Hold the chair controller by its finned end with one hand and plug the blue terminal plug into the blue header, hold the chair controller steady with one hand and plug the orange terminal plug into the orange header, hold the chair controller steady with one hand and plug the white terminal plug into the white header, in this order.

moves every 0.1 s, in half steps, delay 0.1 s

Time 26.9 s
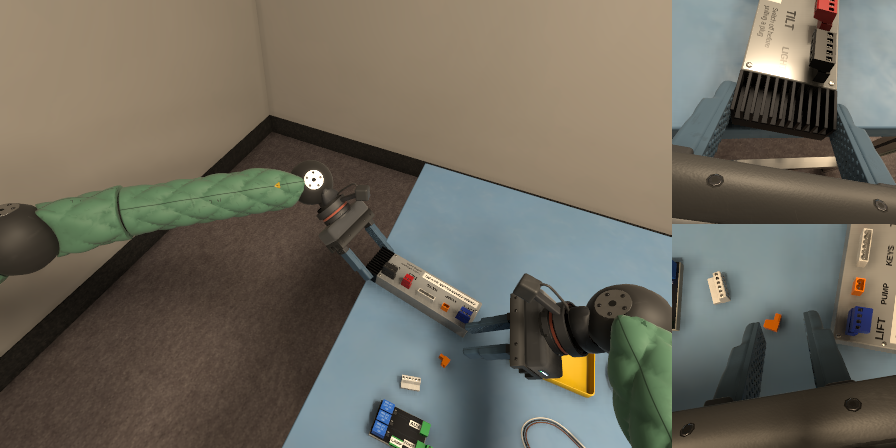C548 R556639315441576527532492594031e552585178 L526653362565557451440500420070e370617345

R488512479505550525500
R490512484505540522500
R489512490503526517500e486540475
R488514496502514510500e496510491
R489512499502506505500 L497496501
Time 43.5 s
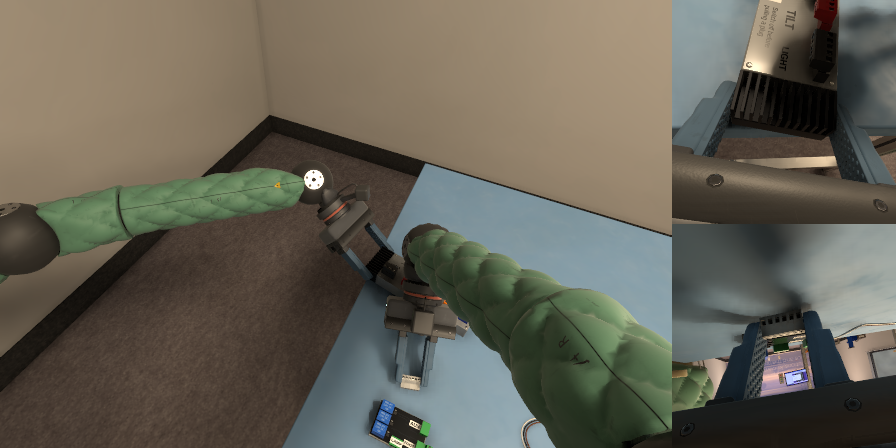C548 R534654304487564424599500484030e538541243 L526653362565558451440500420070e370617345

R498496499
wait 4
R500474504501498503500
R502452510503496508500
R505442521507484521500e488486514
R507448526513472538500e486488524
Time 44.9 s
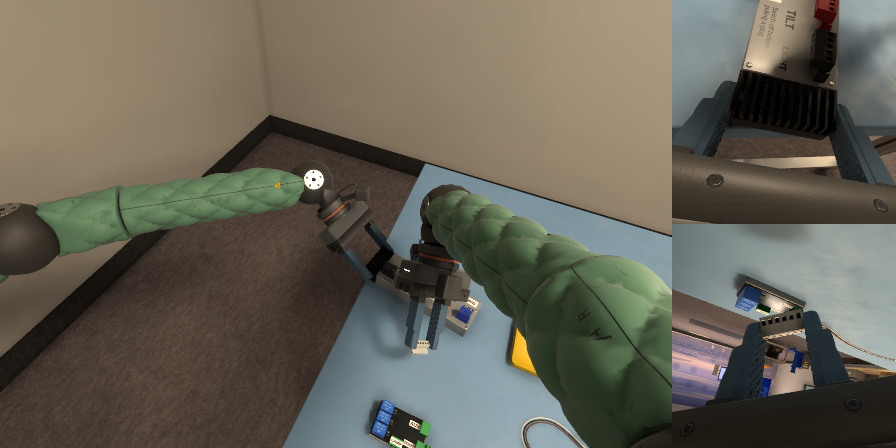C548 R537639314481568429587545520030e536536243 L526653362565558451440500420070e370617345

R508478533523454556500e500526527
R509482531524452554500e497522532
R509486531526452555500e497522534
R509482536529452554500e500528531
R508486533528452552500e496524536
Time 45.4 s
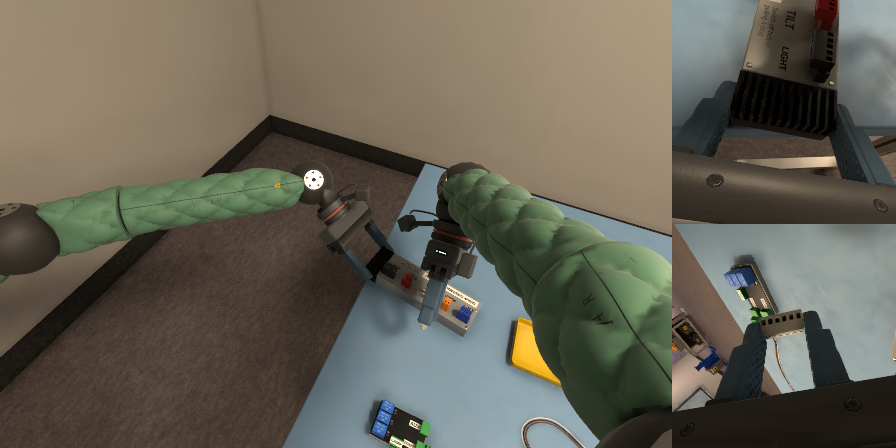C548 R540635323475571434538570561030e536538245 L526653362565557451440500420070e370617345

R509490531530450553500e497526538
R508490533531450551500e501534534
R509494531531450549500e497530537
R509496531533448550500e494528539
R506498532534448548500e499536538
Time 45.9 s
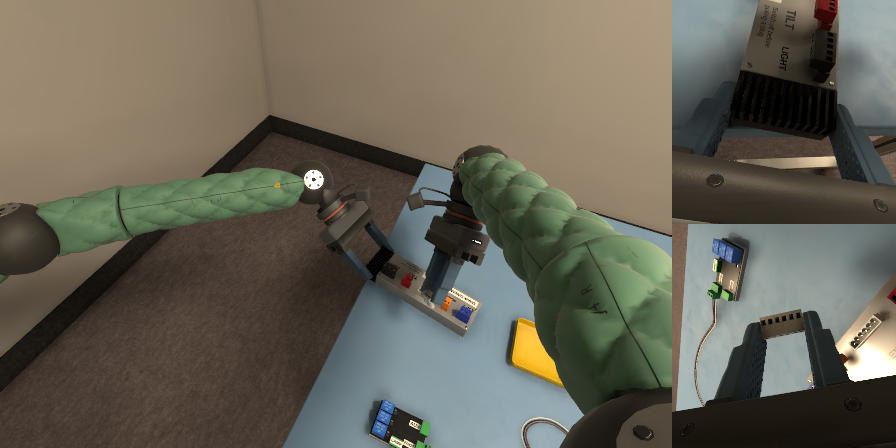C548 R543633332468574441476554580030e537543248 L526653362565558451440500420070e370617345

R507502530533450546500e503546535
R507506526531454542500e492530543
R505510525529458537500e490528542
R503512521522468527500e494534539
R503520517519476521500e497540537
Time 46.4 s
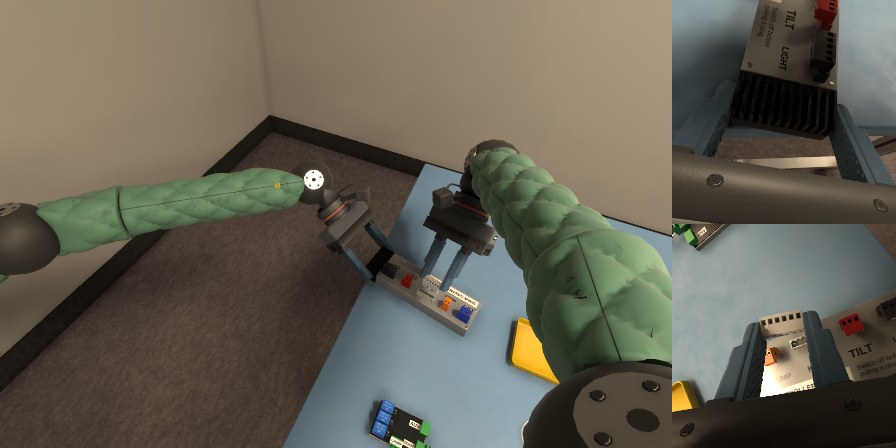C548 R545635340463576447428513569030e536547253 L526653362565557451440500420070e370617345

R502522510510486512500
R500518504
hold
R496498498
hold
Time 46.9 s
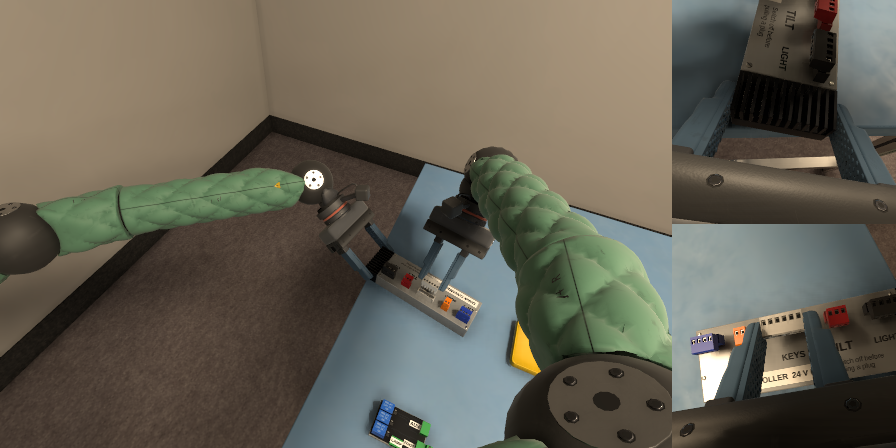C548 R546641343461576448420500560030e537551255 L526653362565558451440500420070e370617345

hold
R497502496
R497506496
R497508496
R497506496
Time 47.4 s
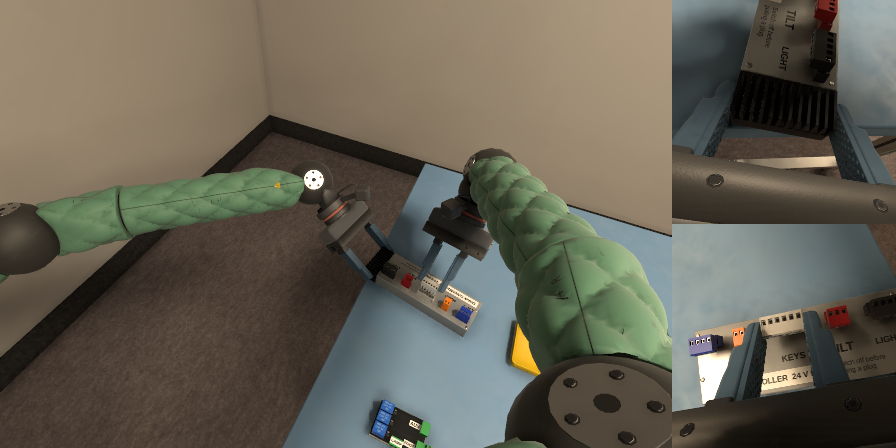C548 R546642343461576448420500560030e537552255 L526653362565558451440500420070e370617345

R497504496
R496502498501500498500
R496500498
R497500496
R497500496
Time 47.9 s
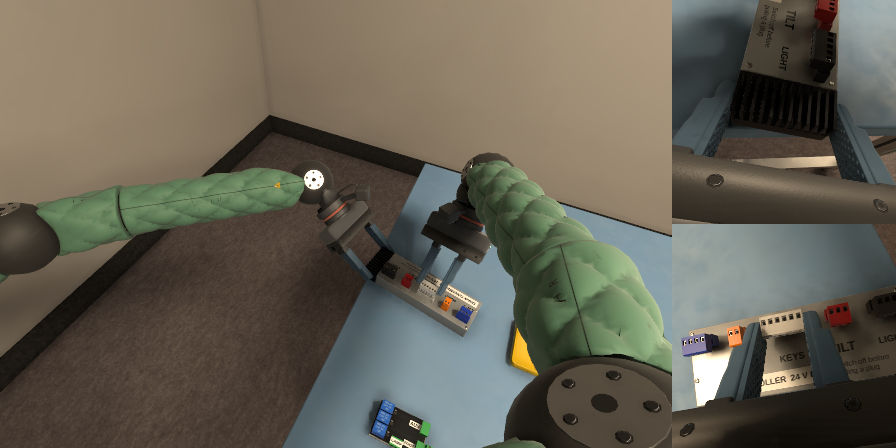C548 R546644343462577449420500560030e537553255 L526653362565558451440500420070e370617345

R499500497
R496502498
R496504496
R496504496
hold
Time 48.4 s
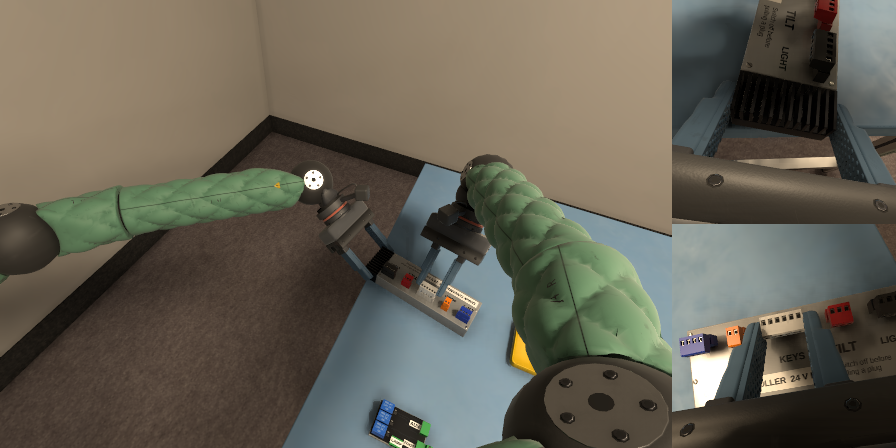C548 R546644343462577448420501560030e537553256 L526653362566557451440500420070e370617345

hold
R496506496
R496508496
R495512493
R495514493
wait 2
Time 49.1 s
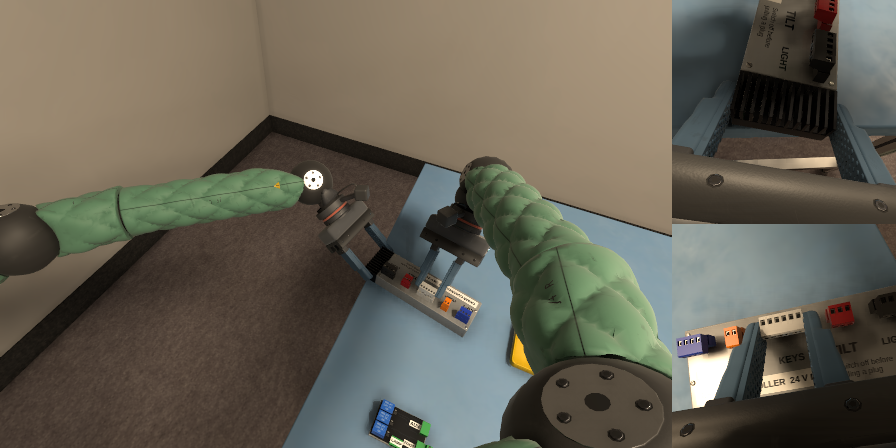C548 R546645342461576448420500560031e537554256 L526653362566557451440500420070e370617345

R499500497
R500494500503500499510
R500492500503500499507
hold
hold
R496492498
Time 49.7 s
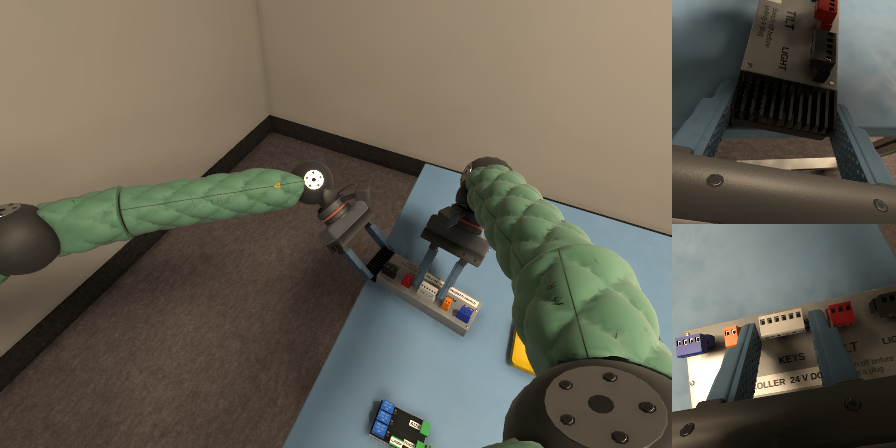C548 R546645343462577449420500560037e537554256 L526653362566557451440500420070e370617345

R493482492
R489472486
R489470486
R490476488
hold
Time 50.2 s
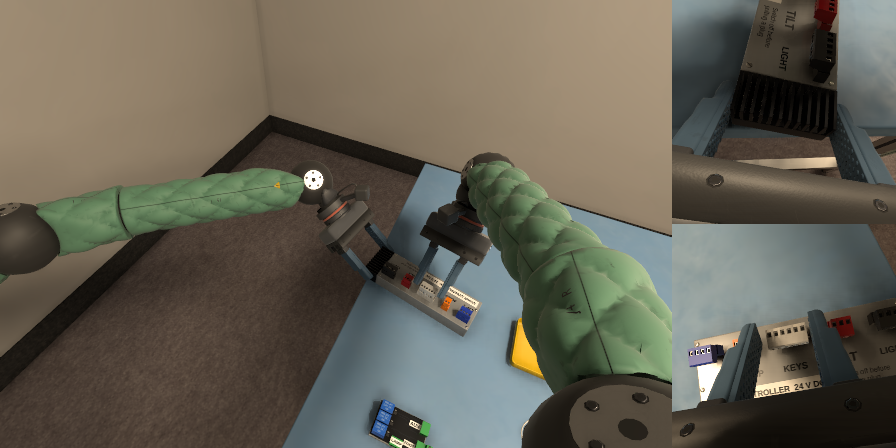C548 R545641341462577449420500560037e538551252 L526653362566557451440500420070e370617345

hold
R496496498
R496494498500500500475
hold
hold
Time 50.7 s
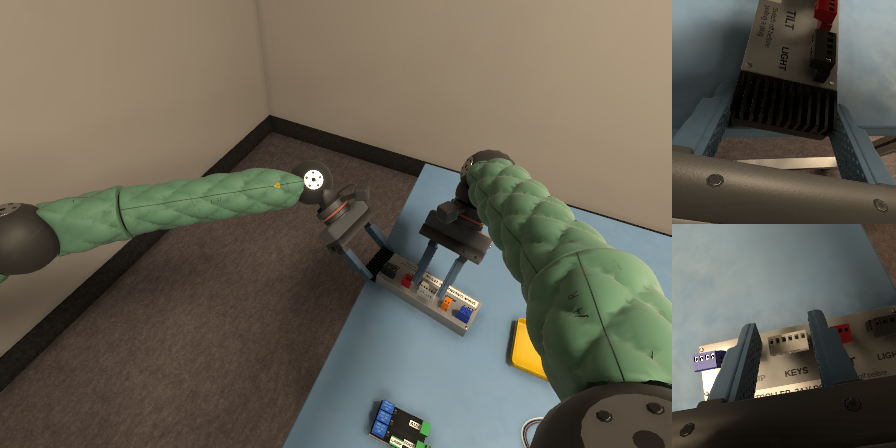C548 R544640340462577449420500560034e538551251 L526653362566557451440500420070e370617345

hold
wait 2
R499498497
R497502496
R497506496
R496508498
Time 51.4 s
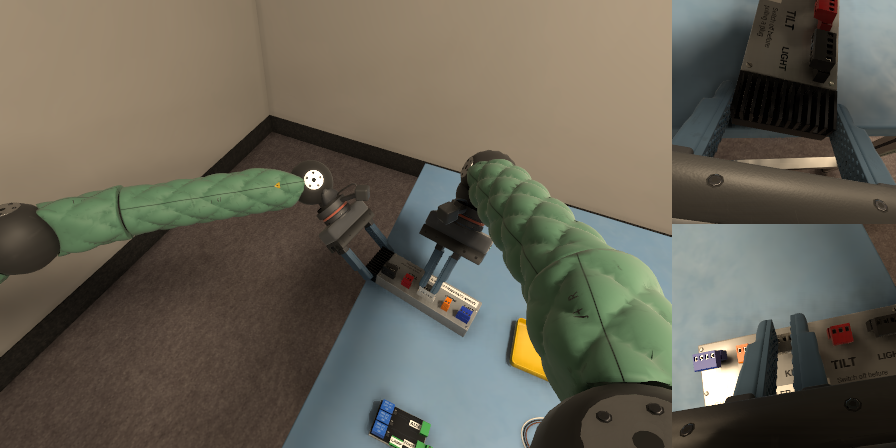C548 R544641340462577449420500560012e538551251 L526653362566557451440500420070e370617345

R496512496
R496518496
R496524494
R496528496
R495532493
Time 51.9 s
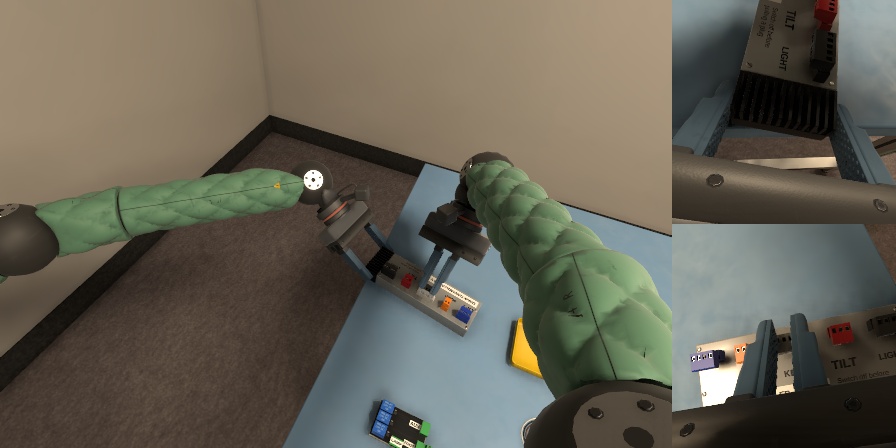C548 R544641340462577449420500560012e538552252 L526653362566557451440500420070e371617345

R493536492
R494534490
hold
R495526493
R496514494
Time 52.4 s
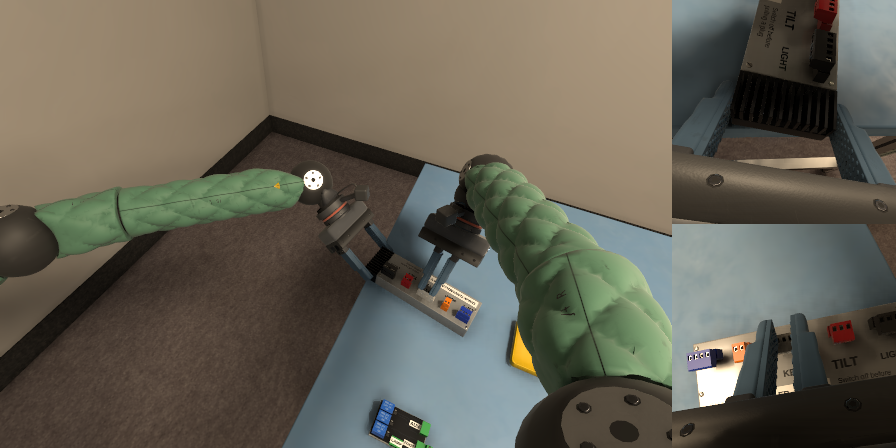C548 R544642340461576448420500560012e538553254 L526653362566557451440500420070e371617344

R496504496
R497494496
R497490496
hold
hold
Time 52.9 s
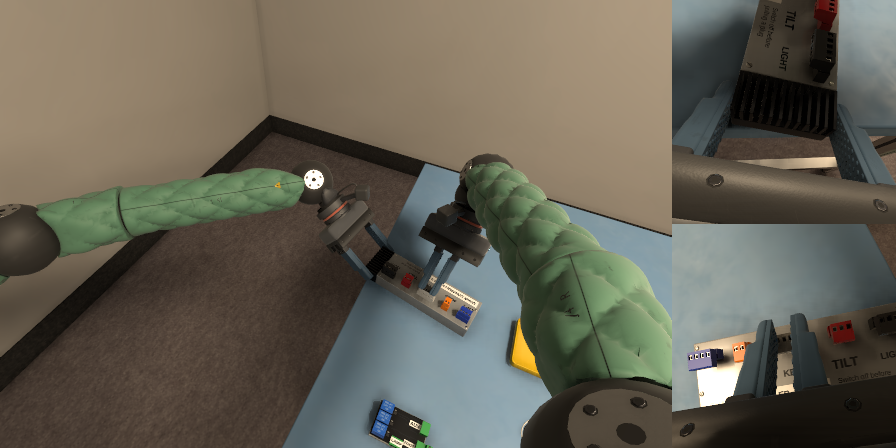C548 R544642340461576448420500560012e538552252 L526653362566557451440500420070e371617345

hold
R496494498
hold
R498492499 L496494498500500500522
R500478500
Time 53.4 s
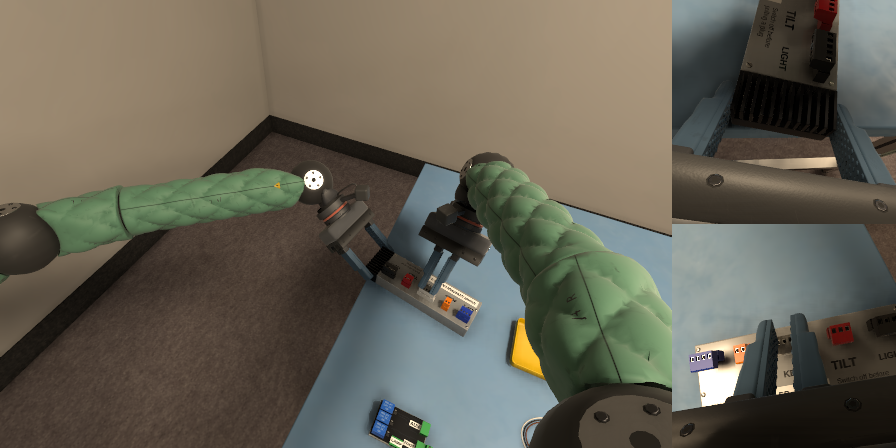C548 R544641340462577449420500560012e538552251 L526653362566557451440500420070e370617345

R503458504e488496525
R510440516e481492538
R518430527500500500540
R526430537500500500540 L496498498
R530440539498500499540 L496496498
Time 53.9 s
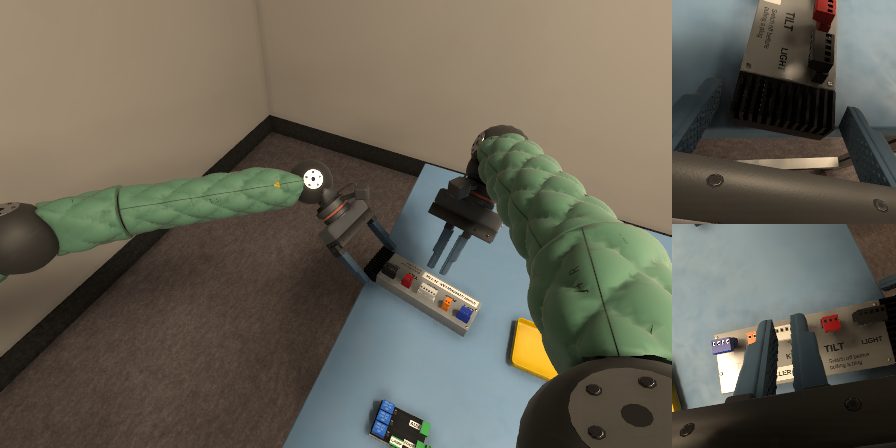C548 R547629345461577449420500560022e536548254 L526653362566557451440500420092e370617345

R525450535498500499527 L492482503
R520460528 L485464508
R512470517 L475444514
R504478509 L470434516
R501488503 L471432519
